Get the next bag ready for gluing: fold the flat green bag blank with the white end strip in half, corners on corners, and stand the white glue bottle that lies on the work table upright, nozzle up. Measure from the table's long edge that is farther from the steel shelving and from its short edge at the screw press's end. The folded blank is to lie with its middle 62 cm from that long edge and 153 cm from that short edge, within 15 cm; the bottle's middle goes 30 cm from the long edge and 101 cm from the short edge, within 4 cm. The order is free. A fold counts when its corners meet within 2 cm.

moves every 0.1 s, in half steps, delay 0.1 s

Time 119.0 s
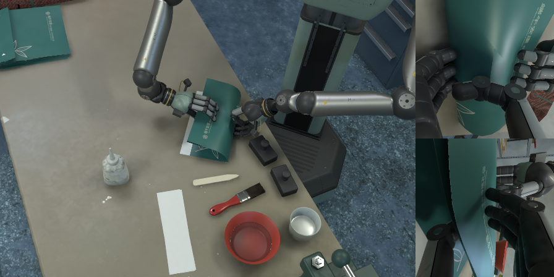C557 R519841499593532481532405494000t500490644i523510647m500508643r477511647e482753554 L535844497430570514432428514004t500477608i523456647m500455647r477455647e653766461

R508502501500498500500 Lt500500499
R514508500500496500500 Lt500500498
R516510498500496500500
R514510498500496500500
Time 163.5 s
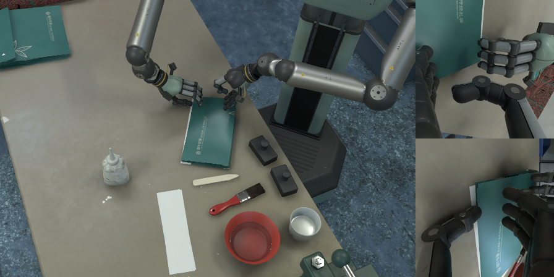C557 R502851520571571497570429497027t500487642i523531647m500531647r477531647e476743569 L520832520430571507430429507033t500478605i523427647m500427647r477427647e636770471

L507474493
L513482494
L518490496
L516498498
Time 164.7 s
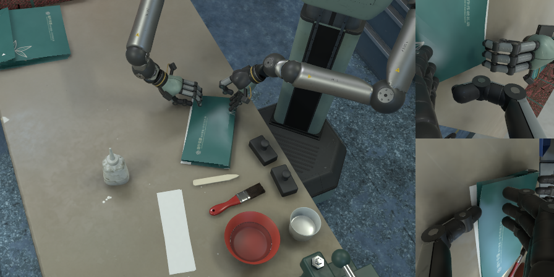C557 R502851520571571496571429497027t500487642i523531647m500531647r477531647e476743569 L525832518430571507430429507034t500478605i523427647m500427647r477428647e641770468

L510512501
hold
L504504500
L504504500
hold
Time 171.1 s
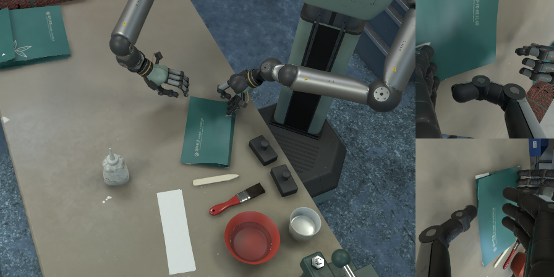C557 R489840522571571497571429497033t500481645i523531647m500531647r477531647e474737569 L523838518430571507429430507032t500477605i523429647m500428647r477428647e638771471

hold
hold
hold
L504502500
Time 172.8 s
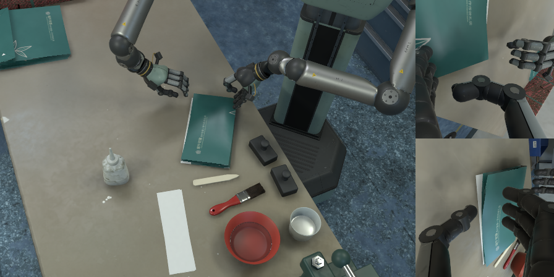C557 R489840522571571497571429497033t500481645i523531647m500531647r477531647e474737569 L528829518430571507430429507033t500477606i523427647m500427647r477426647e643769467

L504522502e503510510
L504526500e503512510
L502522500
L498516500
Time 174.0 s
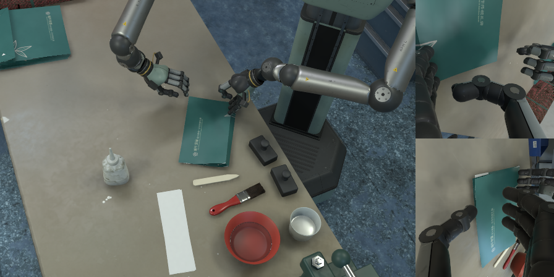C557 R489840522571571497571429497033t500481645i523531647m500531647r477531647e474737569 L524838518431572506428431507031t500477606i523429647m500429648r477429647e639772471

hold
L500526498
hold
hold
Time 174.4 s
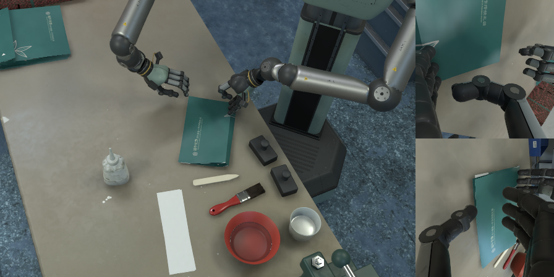C557 R489840522571571497571429497033t500481645i523531647m500531647r477531647e474737568 L524838518432573506427432508029t500477606i523430648m500430648r477430648e639772471

L500522498
L500512498
L502500500
L504486500t500500501
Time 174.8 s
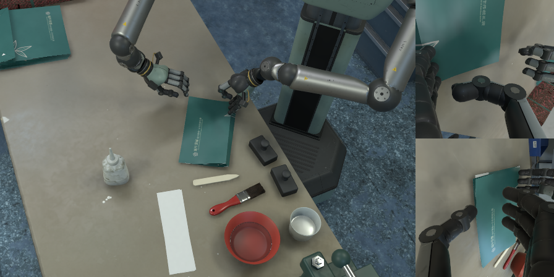C557 R489840522571571497571429497033t500481645i523531647m500531647r477531647e474738568 L524837518432573506427432508030t500477606i523429647m500429648r477429647e639771471

L508474499
L514470500
L521468504
L529478507t500500499
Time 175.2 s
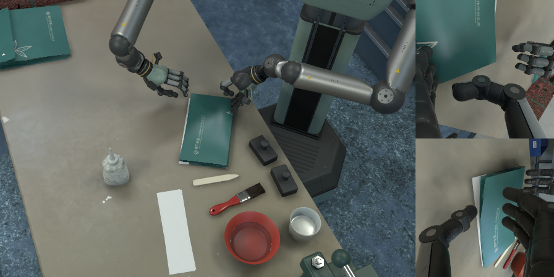C557 R489840522571571497571429497033t500481645i523531647m500531647r477531647e474737569 L527831518430571507429430507033t500477607i523427647m500427647r477426647e642770468

L533494504
L525512505
L517526504
L506530503
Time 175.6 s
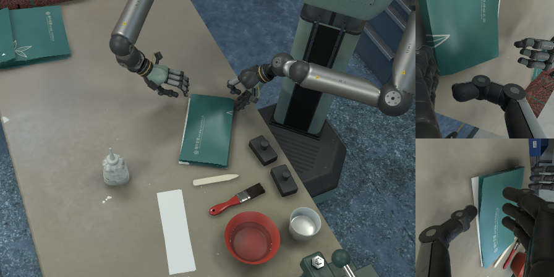C557 R489840522571571497571429497033t500481645i523531647m500531647r477531647e474737569 L532834519430571507430429507033t500477606i523427647m500427647r477426647e646771467

L500528500
L498520500
L498514502
hold
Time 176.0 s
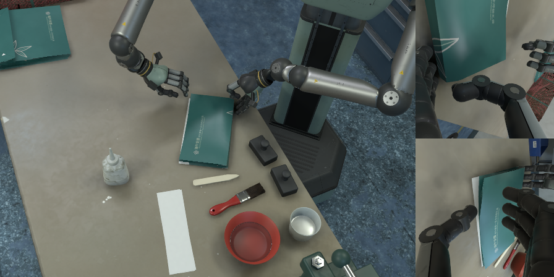C557 R489840522571571497571429497033t500481645i523531647m500531647r477531647e474737569 L531839519430571507430429507033t500477606i523427647m500427647r477426647e646772469

hold
hold
L502500500
R504500502
R512510499
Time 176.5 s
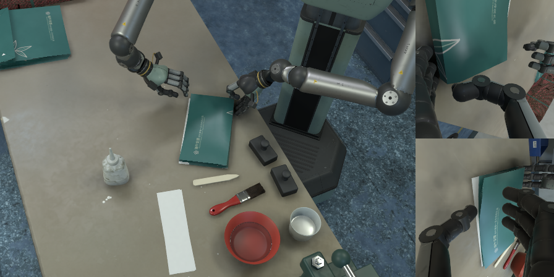C557 R489840522571571497571429497033t500481645i523531647m500531647r477531647e474737569 L531839519430571507430429507033t500477606i523427647m500427647r477426647e646772469

R522522497 L502498502
R532530496
R536532496
R534524496
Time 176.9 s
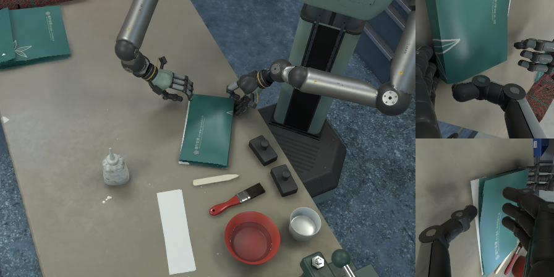C557 R495846521571571497570429497033t500481645i523531647m500531647r477531647e475741568 L531839519430571507430429507033t500477606i523427647m500427647r477426647e646772469

R534514500
R532504502
R531500502
R524498501
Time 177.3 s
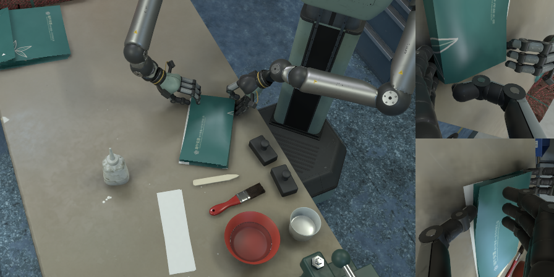C557 R502848521571571497570429497033t500481645i523531647m500531647r477531647e475742571 L531839519430571507430429507033t500477606i523427647m500426647r477426646e646772469

R520500500
R512504501
R506510501
R502512502
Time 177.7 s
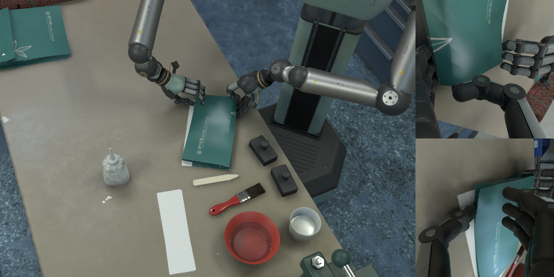C557 R504850520571571496571429496032t500481644i523531647m500531647r477531647e476742571 L531839519430571507430429507034t500477606i523426646m500425646r477426646e646772469

R500512502 L502496502
R502510502 L504486502t500500499
R504506502 L506472499
L504464500
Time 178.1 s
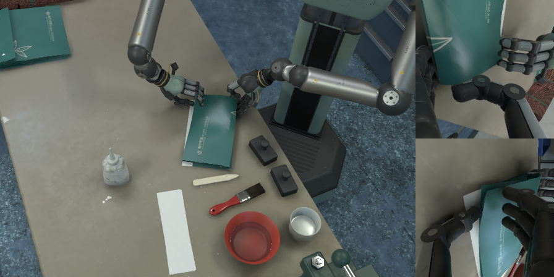C557 R503851520571571496571429497028t500486643i523531647m500531647r477531647e476743570 L532836519430571507430429507034t500477606i523426646m500425646r477426646e646771468

L498462500
L484470500
L470478500
L464488498
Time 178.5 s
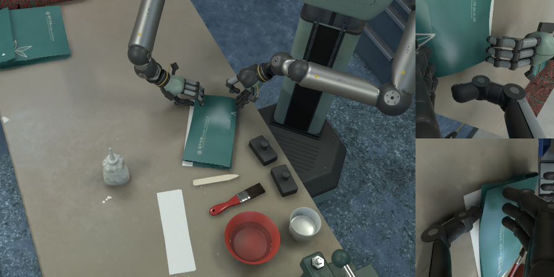C557 R503851520571571496571429497027t500487642i523531647m500531647r477531647e476743570 L528829519430571507430429507034t500477605i523426646m500426647r477426646e643769467

L467498496
L478504499
L490508499
L498514500
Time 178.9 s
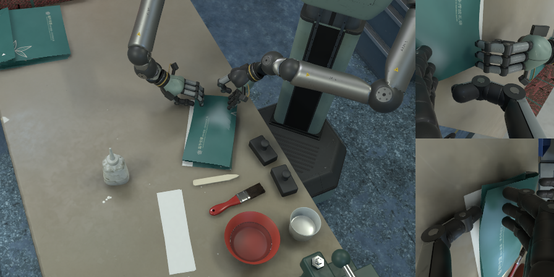C557 R503851520571571496571429497027t500487642i523531647m500531647r477531647e476743570 L522830518430571507430429507034t500477605i523426646m500426647r477426646e639769469

L502518502
L504518502
L506518499
L510518501
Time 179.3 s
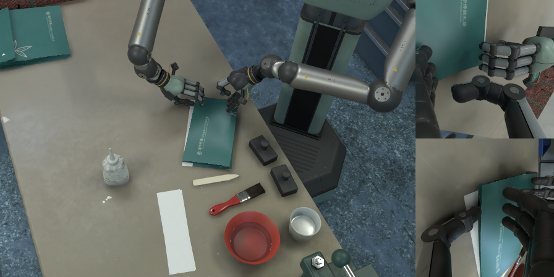C557 R503851520571571496571429497027t500487642i523531647m500531647r477531647e476743570 L523834518430571507430429507033t500477605i523427647m500427647r477426647e639770470

L512516501
L514514500
L514512500
hold
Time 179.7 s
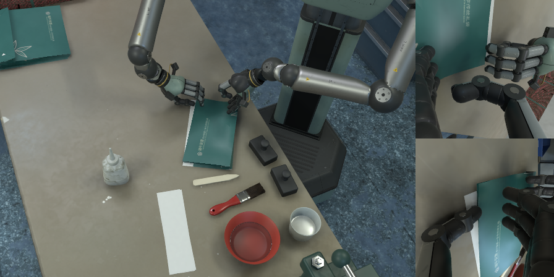C557 R504851520571571496570429497027t500487642i523531647m500531647r477531647e476743570 L524837518429570507430429507030t500477605i523430648m500429648r477428647e640771470

hold
L506504501
Lt500500501
L506502501
L506494501
L508486501e506502499
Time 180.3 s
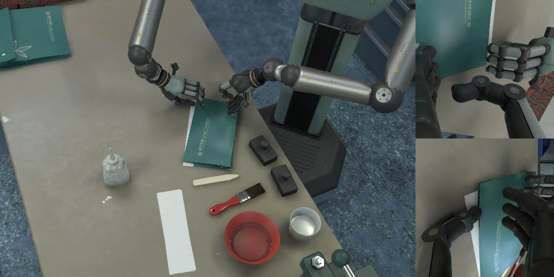C557 R504851520571570496570429497027t500487642i523531647m500531647r477531647e476743570 L525836518429570507430429507030t500477606i523430648m500430648r477429648e640771470

L510482501
L510480501
L512484501
L512492501
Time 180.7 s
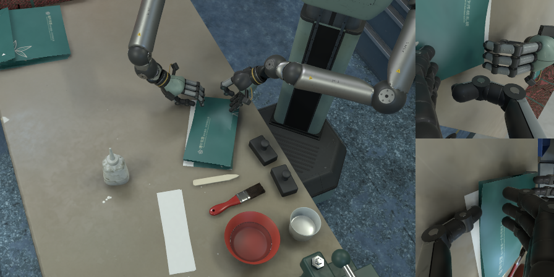C557 R504851520571570496570429497027t500487642i523531647m500531647r477531647e476743570 L526833518429571507430429507031t500477606i523428647m500429648r477429647e642771469

L508502501
L506508501
L506510501
L506512501
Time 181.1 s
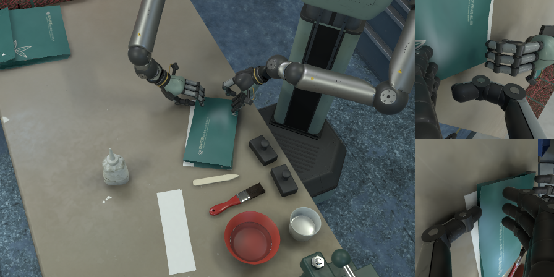C557 R504851520571570496570429497027t500487642i523531647m500531647r477531647e476743570 L527834518429571507430429507031t500477606i523428647m500429648r477428647e643771469

hold
hold
hold
L506510501
L508516501
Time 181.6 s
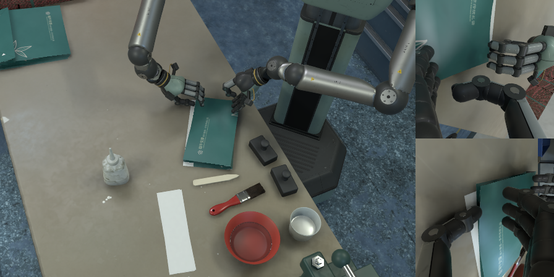C557 R504851520571570496570429497027t500487642i523531647m500531647r477531647e476743570 L527835518429571507430429507030t500477606i523428647m500429648r477429647e643771469

L510518501
L510518501
L510518501
L510520501
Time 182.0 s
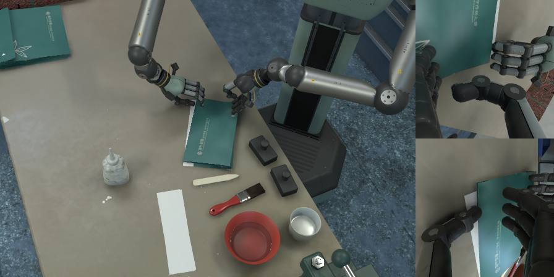C557 R504851520571571496570429497027t500487642i523531647m500531647r477531647e476743570 L528837518429570507430429507028t500477606i523431648m500432649r477431648e644772469

hold
L508514501t500500503
Lt500500505
hold
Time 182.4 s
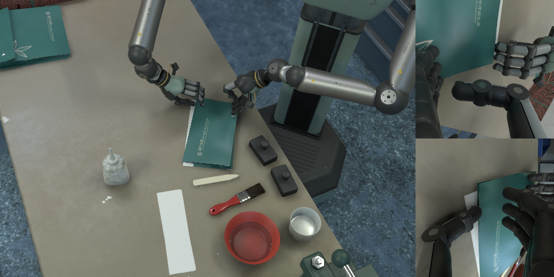C557 R504851520571571496570429497027t500487642i523531647m500531647r477531647e476743570 L529838518430571506430429508025t500476612i523434649m500433649r477433649e644772469

Lt500500506
L512512501
L516512502
L518514502t500500502
L518514502t500500501
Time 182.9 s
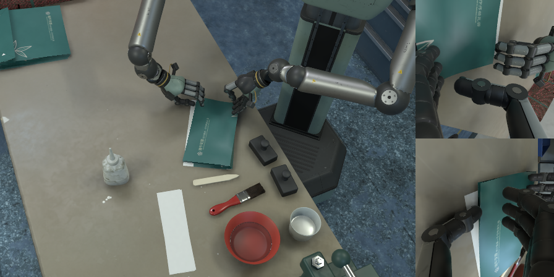C557 R504851520571570496570429497027t500487642i523531647m500531647r477531647e476743570 L530838518429571507430429508025t500477616i523435649m500434650r477434649e645772469

hold
hold
L510514501
hold
hold
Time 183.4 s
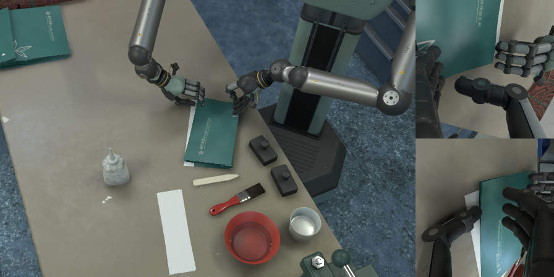C557 R504851520571570496570429497026t500487642i523531647m500531647r477531647e476743570 L531838518429570507430429507023t500477617i523436650m500436650r477435649e646772468

L500508502
L492500501
L488492501
L486484500
L486476500
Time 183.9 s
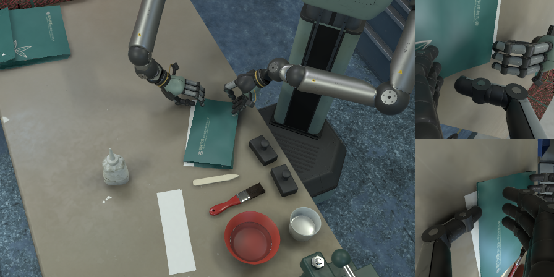C557 R504851520571570496570429497026t500487642i523531647m500531647r477531647e476743570 L528836518430571507430429507028t500477617i523431648m500431649r477431648e643771469

R500500502 L490470501
R500494502 L496466500
R500488502 L500462500
R500484502 L506464501t500500499
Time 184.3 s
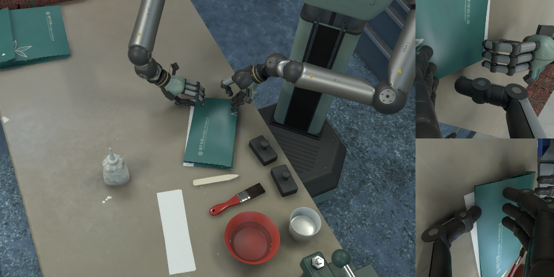C557 R504850520571571497570429497029t500485643i523531647m500531647r477531647e476743571 L526830518430571507430429507032t500476616i523427647m500427647r477426647e642769468

R498484502 L510468501t500500497
R488486501 L512478503
R476486501 L512484503
R466478500 L508492501t500500499
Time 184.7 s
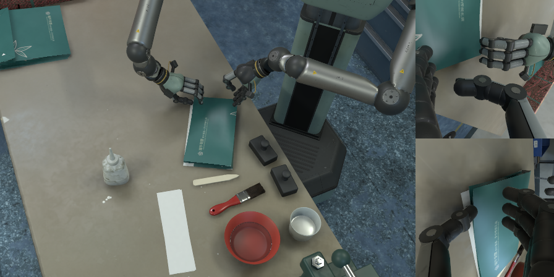C557 R501848521571571496570429497033t500481645i523531647m500531647r477531647e475741571 L528824518430571507430429507032t500477613i523427647m500427647r477426647e643768466

R460470501 Lt500500497
R462468503 Lt500500496
R470472504 Lt500500496
R482480500 Lt500500496
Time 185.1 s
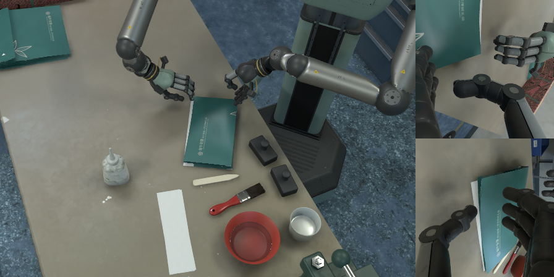C557 R492842521571571496571429497033t500481645i523531647m500531647r477531647e474738569 L528823518430571507430429507033t500477610i523427647m500427647r477426647e643768466

R492488501
hold
hold
hold
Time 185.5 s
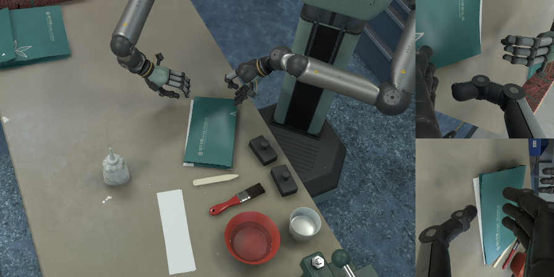C557 R490840521571571497571429497033t500481645i523531647m500531647r477531647e474738569 L528823518430571507430429507033t500477607i523427647m500427647r477426647e643768466

R502498469500506500500 L502500468
R501498439500510500500 L504502435t500501499
R500498419500514500500 L508504412500498500500
R500498413500516500500 L507504407
R498498416500516500500 L507504407500498500500
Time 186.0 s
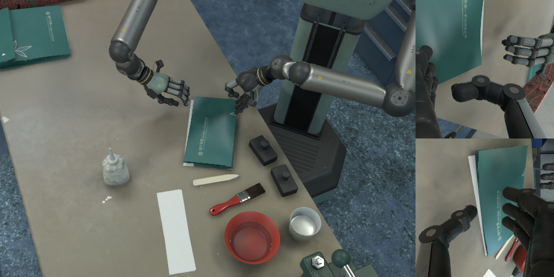C557 R490840507570570491570429491033t500481645i523531647m500531647r477531647e476742559 L529824503430571506429429506033t500477606i523427647m500427647r477426647e649764461

R498498416500518500500e515510442 L505504411
R500498415500518500500 L505502409500498500500
R500498415498516502500 L507504410500496500500
R501504423498514502500 L508510416
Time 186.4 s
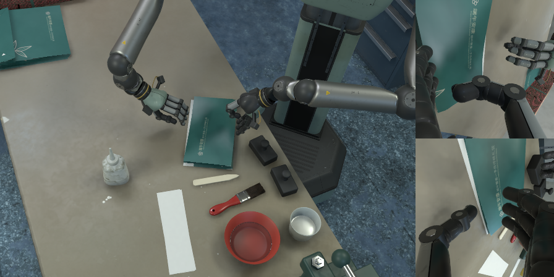C557 R489840488569570482568429482033t500481645i523531647m500531647r477531647e479744547 L529826483430571505429430505033t500478606i523427647m500427647r477426647e653759456

R505510437500510500500 L504516429
R508516451500506500500 L502528453
R511520458 L501538474
R514520468 L499536488
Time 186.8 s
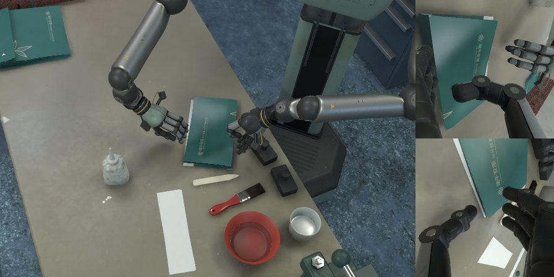C557 R489844473568570478567429478033t500481645i523531647m500531647r477531647e487747533 L530832469430571505429430504033t500478606i523427647m500427647r477426647e653759456

R517520474 L497530494
R518516486 L496524498
R520512496 L496522500
R514506502 L500514502
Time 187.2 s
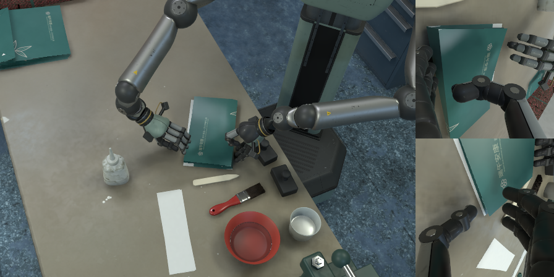C557 R492847469568570478567429478033t500481645i523531647m500531647r477531647e492750527 L528838468430571505429429504033t500478606i523427647m500427647r477426647e651761458

R508500503
hold
hold
hold
hold
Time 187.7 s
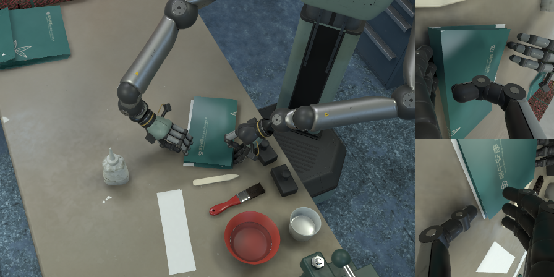C557 R493848468567570478567429478033t500481645i523531647m500531647r477531647e492750527 L528839468430571505429430504033t500478606i523427647m500427647r477426647e651762458

R505496505 L500496500
hold
hold
hold
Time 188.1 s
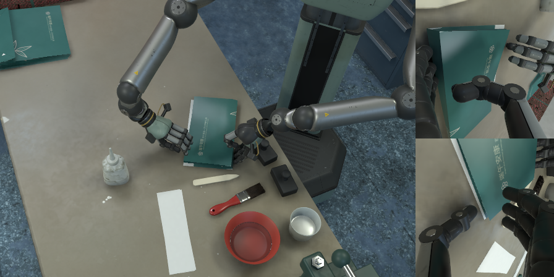C557 R493848469567570478567429478033t500481645i523531647m500531647r477531647e491750528 L528839468430571505429430504033t500478606i523427647m500427647r477426647e651762458

R516500502
R525502503
R529500505
R527496505
